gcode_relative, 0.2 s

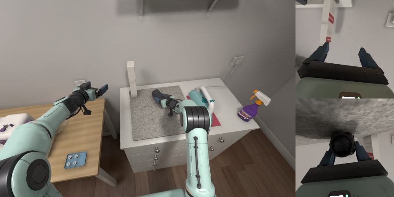R 628 -195 56, 83 31 -46, -35 94 0, 60. L 566 184 283, 87 -33 -36, 36 93 0, 94. Camera 32 -12 753, 65 -10 -76, -15 -99 0

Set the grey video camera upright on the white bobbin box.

T1 G91 G1 X-0.4 Y1.4 Z20.1 A0.0 B0.0 C0.0 S54.1
